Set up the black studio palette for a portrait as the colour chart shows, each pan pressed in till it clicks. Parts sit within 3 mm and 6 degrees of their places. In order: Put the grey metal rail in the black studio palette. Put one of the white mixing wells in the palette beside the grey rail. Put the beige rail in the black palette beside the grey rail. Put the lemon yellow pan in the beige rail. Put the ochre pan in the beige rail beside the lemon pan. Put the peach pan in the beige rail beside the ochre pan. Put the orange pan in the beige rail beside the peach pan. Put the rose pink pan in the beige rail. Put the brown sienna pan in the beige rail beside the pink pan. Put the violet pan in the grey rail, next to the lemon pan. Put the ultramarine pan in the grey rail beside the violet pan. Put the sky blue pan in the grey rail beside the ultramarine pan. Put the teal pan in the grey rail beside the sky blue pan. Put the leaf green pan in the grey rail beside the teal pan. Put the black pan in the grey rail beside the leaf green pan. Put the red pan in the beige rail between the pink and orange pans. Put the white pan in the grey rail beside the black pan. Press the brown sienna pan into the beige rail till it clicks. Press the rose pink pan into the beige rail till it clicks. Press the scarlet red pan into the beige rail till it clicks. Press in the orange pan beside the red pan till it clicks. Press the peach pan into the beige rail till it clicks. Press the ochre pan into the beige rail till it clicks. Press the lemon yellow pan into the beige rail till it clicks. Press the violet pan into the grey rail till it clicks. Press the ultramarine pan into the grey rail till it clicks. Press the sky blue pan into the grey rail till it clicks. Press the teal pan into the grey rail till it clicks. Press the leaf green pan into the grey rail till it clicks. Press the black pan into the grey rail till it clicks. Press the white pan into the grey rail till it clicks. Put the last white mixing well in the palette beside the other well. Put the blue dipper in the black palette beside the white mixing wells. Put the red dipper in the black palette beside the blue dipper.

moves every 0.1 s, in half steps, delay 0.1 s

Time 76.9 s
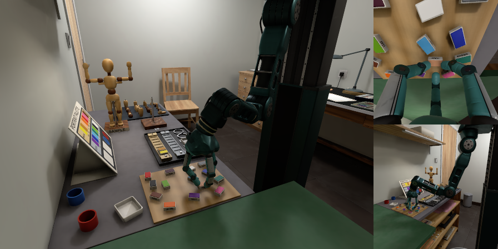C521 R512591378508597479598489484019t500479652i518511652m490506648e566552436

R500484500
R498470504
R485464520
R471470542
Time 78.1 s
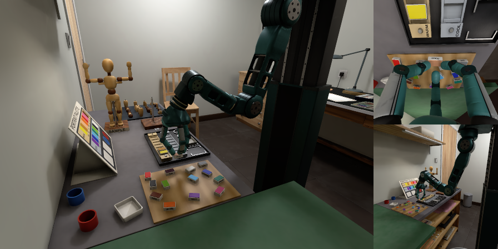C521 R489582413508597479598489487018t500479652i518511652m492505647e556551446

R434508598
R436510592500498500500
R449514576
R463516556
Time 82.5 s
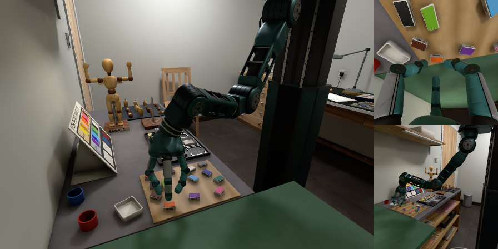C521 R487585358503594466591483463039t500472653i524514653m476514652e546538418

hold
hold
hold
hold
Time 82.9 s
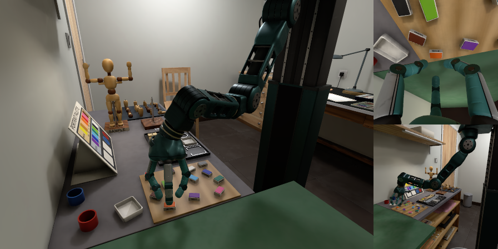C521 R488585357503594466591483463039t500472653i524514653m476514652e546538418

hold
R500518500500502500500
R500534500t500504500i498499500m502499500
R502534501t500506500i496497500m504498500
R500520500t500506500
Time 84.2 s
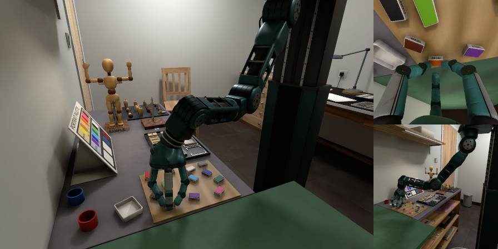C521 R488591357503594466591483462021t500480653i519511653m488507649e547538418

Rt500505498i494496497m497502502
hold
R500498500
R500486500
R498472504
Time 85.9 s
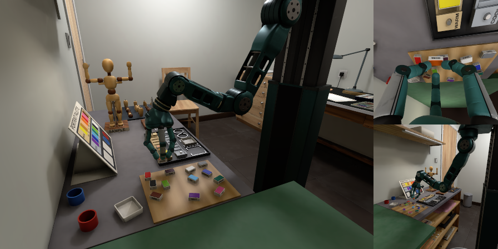C521 R477582406509594466596483478023t500480653i520511653m485508651e547547444

R476504610502490501500
R477506608502490501500
R476508605500492500500
R477508599500492500500
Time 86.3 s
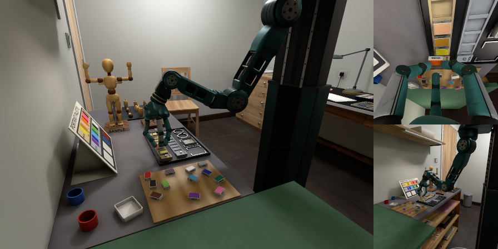C521 R472583429511594468597483484023t500480653i520511653m485508651e545547453

R482512582500492500500
R485514559502492501500
R493520532
R498522510
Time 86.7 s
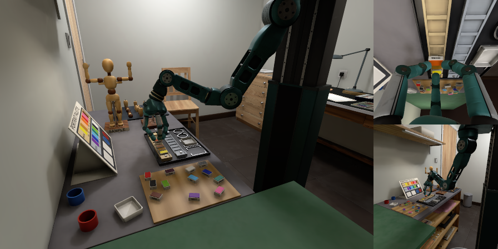C521 R468585444513594468598483490023t500480653i520511653m485508651e542546458

R502516501
hold
hold
hold
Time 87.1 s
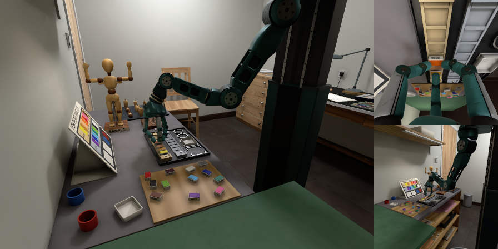C521 R468588445512594468598484490023t500480653i520511653m485508651e543546458

hold
R501504498
R503506499500502500500
R503508499
R501508498
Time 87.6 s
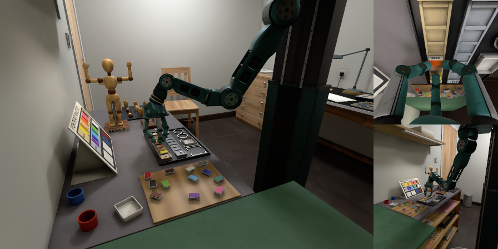C521 R469589444512594468598484489023t500480653i520511653m485508651e543546458

R500510500
R500508500
Rt500502498i496498498m498501500
R500500500t500496499i501500499m494503501
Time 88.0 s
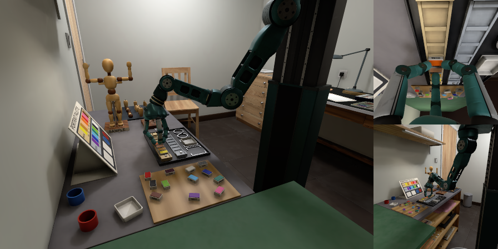C521 R469590444512594468598484489023t500480653i520511653m485509651e544546458

R500498500t500493500i504502500m492505502
Rt500493500
R500496500
R500496500t500498500m498501500
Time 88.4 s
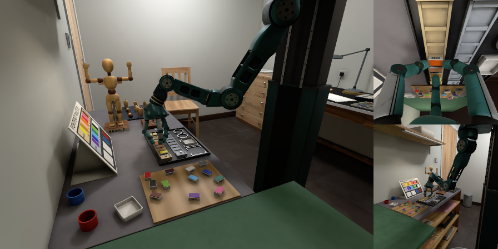C521 R469590444512594468598483489036t500473652i523513653m478513653e544546458

hold
hold
hold
R500482500494506498500
R501466498489516495500
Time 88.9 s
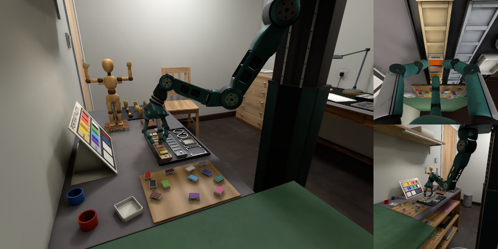C521 R469588444512594467598483488038t500472652i523513653m477513652e543546458

R502464490475532491500
R506474481463546486500
R509482474455556483500
R512486468456558481500
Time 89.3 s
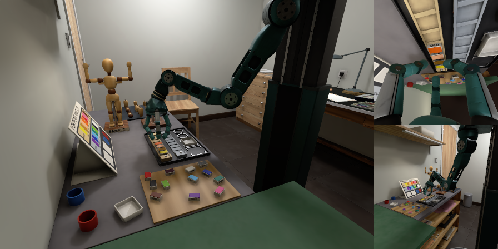C521 R470582440506583444589470466038t500472652i523513653m477514652e545547460

R513490460457560479500
R515492456457560479500
R516494453459558480500
R519496452459558480500
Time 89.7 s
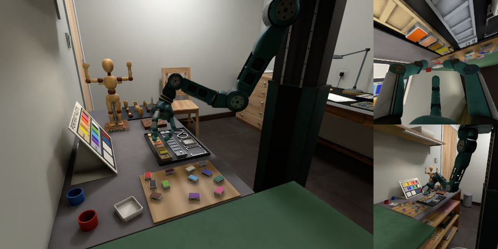C521 R472580431488562423564445446038t500472652i523513653m477514652e553550459

R522496450458560477500
R524496449458560475500
R525496448458558475500
R528498447460558476500
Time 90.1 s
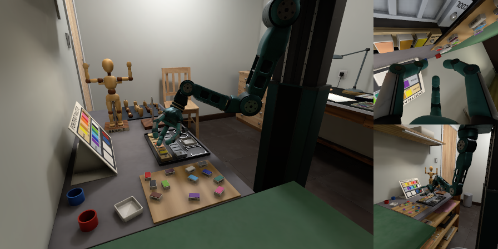C521 R476578421463543418529421446038t500472652i523513653m477514652e567554456

R530498446461560474500
R533498445461560474500
R533498445459558474500
R534500447462558472500
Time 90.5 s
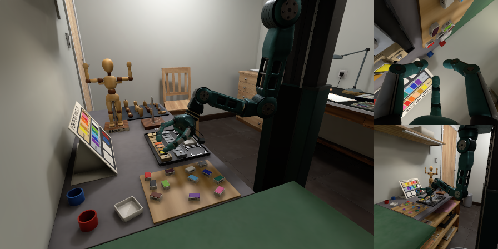C521 R482578410437531429494407465038t500472652i523513653m477514652e581555456

R535500450464556473500
R537500451465554474500
R536498452465552474500
R538500453466552472500
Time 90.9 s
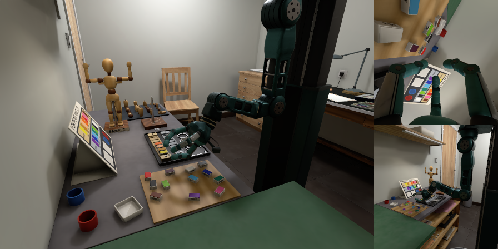C521 R489578400418529450469405495038t500472652i523513653m477514652e587555459

R537500455469552471500
R539500456469554471500
R541500457468556469500
R545502456466556468500
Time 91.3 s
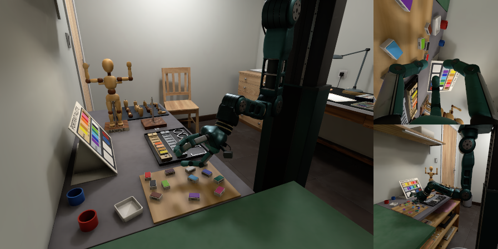C521 R496578391411538476456416530038t500472652i523513653m477514652e584555458

R545502456467558466500
R546504459468558464500
R545504463468560464500
R546506465468560464500
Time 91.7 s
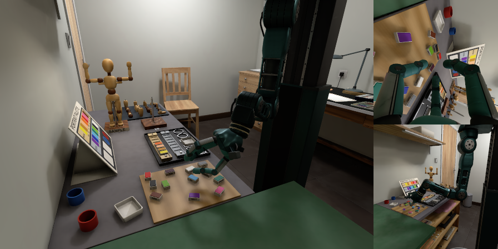C521 R506579383417556501458437566038t500472652i523513653m477514652e578555449

R542504468468560462500
R541506470470558463500
R540508474471558461500
R536510477471558461500
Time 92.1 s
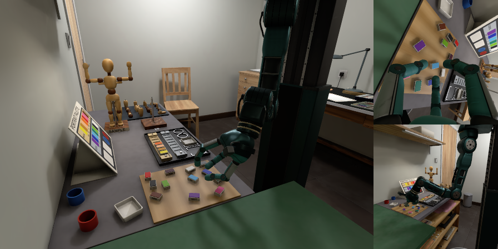C521 R515581378439577517478462590038t500472652i523513653m477514652e574553439

R530512482473558462500
R523516486476554465500
R517516492482542472500
R509512495487528479500
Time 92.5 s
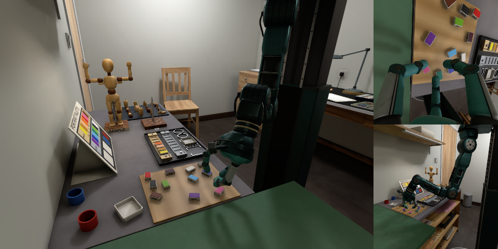C521 R521584374466592521506480598038t500472652i523513653m477514652e571552434

R503508499494514489500
hold
hold
R500500500499500502500
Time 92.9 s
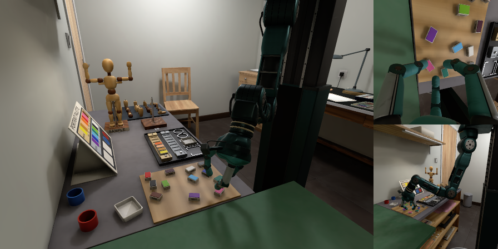C521 R522585374473594520512483598038t500472652i523513653m477514652e570552434

hold
hold
hold
R497518501
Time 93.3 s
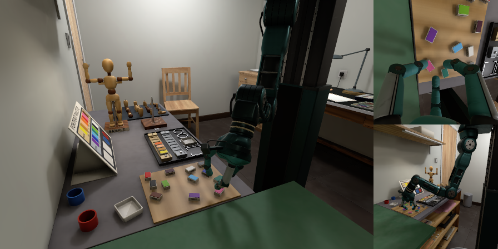C521 R522585374472594520512483598038t500472652i523513653m477514652e570552434

R496534500500502500500t500502500i497498500m502499500
R497534501t500504500i495497500m504498500
R500520500t500504500
Rt500504500i495497500m504498500
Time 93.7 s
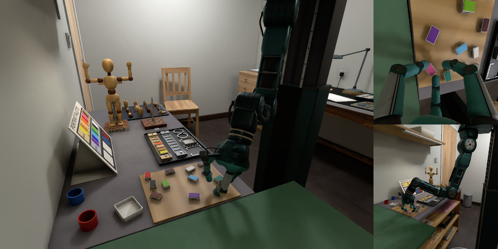C521 R521591374472594520513483598030t500476652i519511653m479512652e571552435

R500502500t500504500m504498500
Rt500504500m504498500
Rt500501500i498499499m502499499
Rt500503498i494497497m506497497
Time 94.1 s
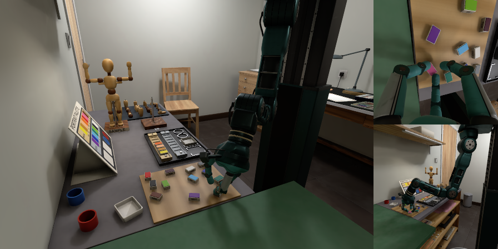C521 R521591374472594520513483598024t500479652i516509653m481511653e571552435

Rt500506497i490494495m510494495
Rt500508496i491495495m511494494
Rt500508497
Ri498499499
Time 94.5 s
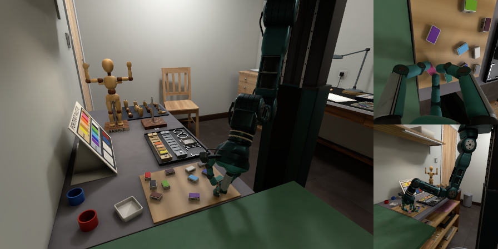C521 R521591374472594520513483598017t500478652i507504647m482510652e571552435

hold
R500498500
R500486500
R498472504500502500500
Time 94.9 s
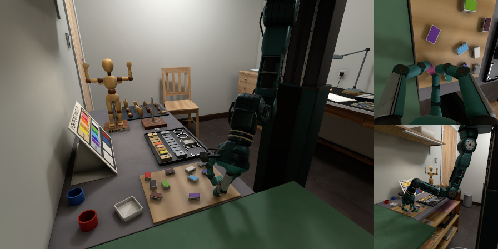C521 R521590374472594520513483598017t500478652i506504647m482510652e571552435

R488468519500506500500
R472474538500510500500
R454480565500514500500
R442482584500516500500
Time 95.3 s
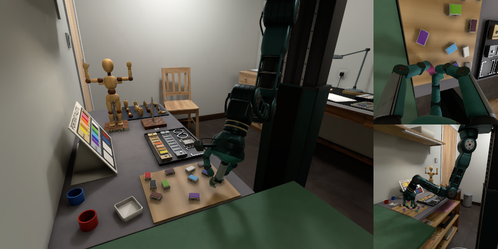C521 R516585381473594521519483597017t500478652i506504647m483510652e569552437

R435486594500518500500
R435492594502516501500
R436494592502516501500
R436496592502516501500
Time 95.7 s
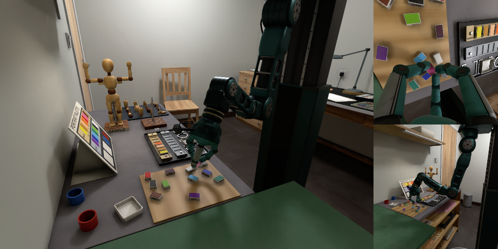C521 R503582401476594524530483594017t500478652i506504647m483510652e567553443

R435496594500516500500
R434498596502514501500
R433498593502514501500
R433500593502516501500
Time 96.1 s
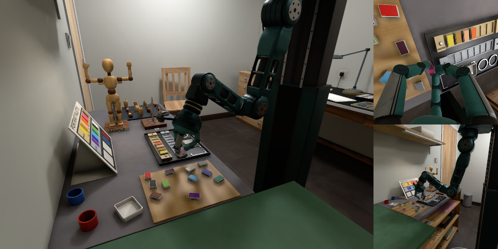C521 R490582420479594527540483590017t500478652i506504647m483510652e563553447

R435500594500516500500
R435502594500516500500
R436504592502514501500
R435506594502516501500
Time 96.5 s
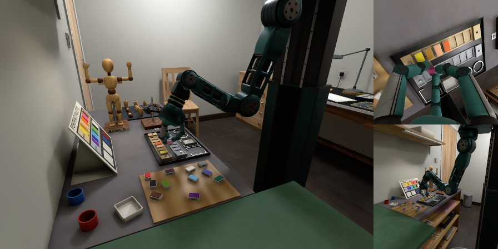C521 R477582439483594529550483585017t500478652i506504647m483510652e555551450

R437506590502516501500
R439508585502516501500
R453510569500514500500
R464514552499512502500
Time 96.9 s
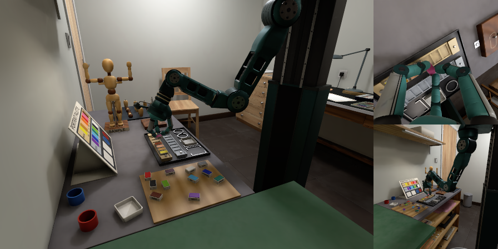C521 R465584457486594531559483579017t500478652i506504647m483510652e546548455

R481518529501508503500
R493522510
R500514500
R501506498500500500500
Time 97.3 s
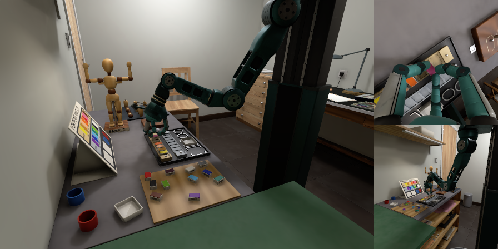C521 R463588461487594532562483577017t500478652i506504647m483510652e545547456

hold
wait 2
R501502498500502500500
R502504496500506500500
R502508496
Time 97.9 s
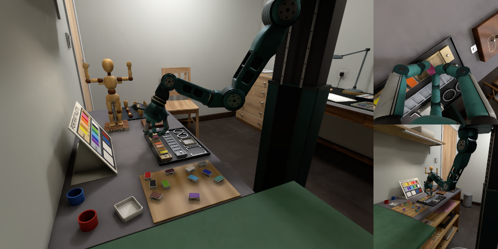C521 R463588460487594532563483576017t500478652i506504647m483510652e545547456

R503508499
R502510501
R500508500m510494495
R500504500t500505498i504502502m506497497
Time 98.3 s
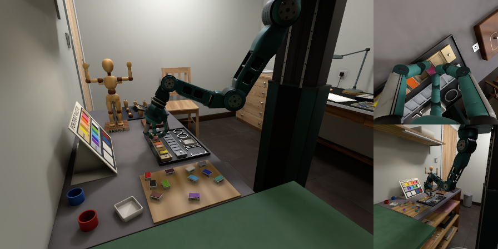C521 R463590460487594532564483575017t500478652i506504647m483510652e546547456

R500498500t500499499i512507504m499500499
Rt500495500i516509505m494503501
R500496500t500495500i513508503m493504501
hold
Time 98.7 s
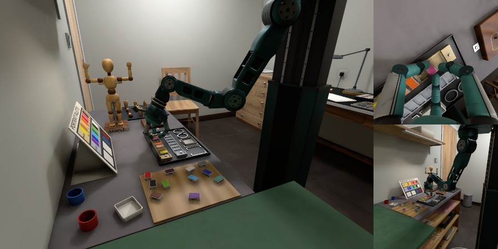C521 R463590460488594532564483575030t500475652i518511652m480512652e546547456

R500496500m498501500
hold
R498498499
hold
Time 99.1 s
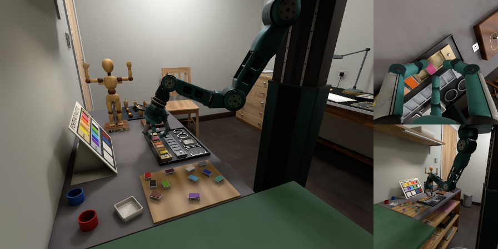C521 R463589460487594532564483575038t500472652i523513652m476514652e546547456

hold
R503484499500496500500
R502468494500488500500
R504464476502470501500
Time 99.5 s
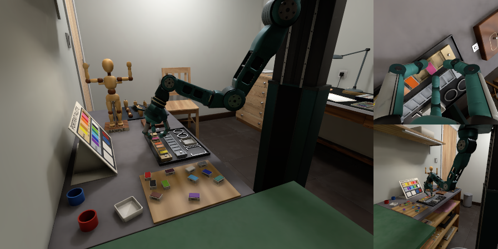C521 R463587460487594532562483576038t500472652i523513652m477514652e545547456

R510472452502452501500
R514480428504436502500
R515484411504430502500
R518490399502426501500
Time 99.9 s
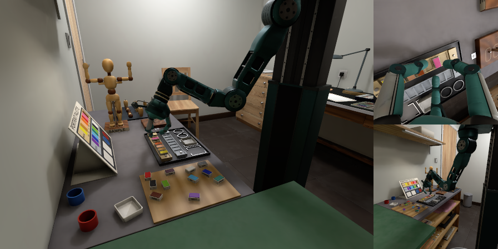C521 R464582449475593527531482593038t500472652i523513652m477514652e546548453

R517492396501426503500
R518496392501426503500
R517498392501428503500
R517500390499426502500
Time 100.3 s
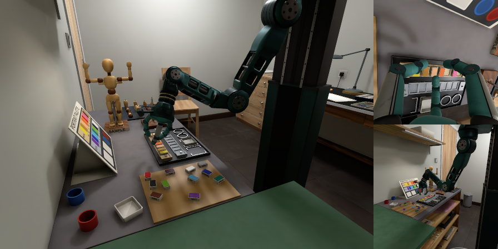C521 R467580430464592514488481597038t500472652i523513652m477514652e547548450

R517500390499426502500
R517502390499426502500
R515504391498428504500
R515504391498426504500
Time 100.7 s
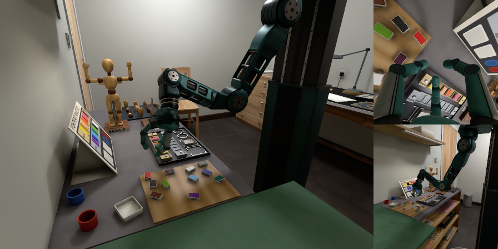C521 R471580404460591491436479574038t500472652i523513652m477514652e541544441

R516506393498426504500
R515506395497426501500
R513510401497428501500
R510510411497430503500
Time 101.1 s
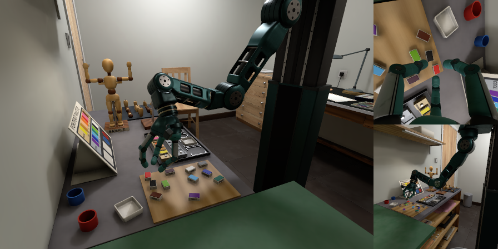C521 R474582381469590471408478533038t500472652i523513652m477514652e533536431

R509514425497434503500
R507512449497448501500
R505510474498464499500
R501506492500482500500
